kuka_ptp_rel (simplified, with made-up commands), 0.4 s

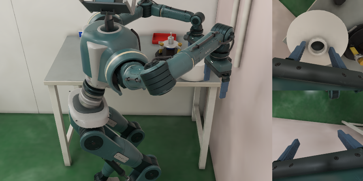R joints 3 117 17 113 123 -96 29, 331 -374 315, 0 0 -100, 0 100 0, 110. L joints 93 35 -95 82 92 -87 61, 535 190 122, 0 1 -100, -24 97 1, 66. Torso joints 298. Base. Camera -214 -1224 977, 23 79 -57, 96 -29 -2

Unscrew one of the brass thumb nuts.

R: PTP_REL {A1 -0.08, A2 0.08, A3 0.06, A4 -0.01, A5 0.05, A6 0.03, A7 0.02}
L: PTP_REL {A1 2.66, A2 5.71, A3 3.02, A4 1.84, A5 1.37, A6 -4.75, A7 -27.08}
L: GRIP(38.3)
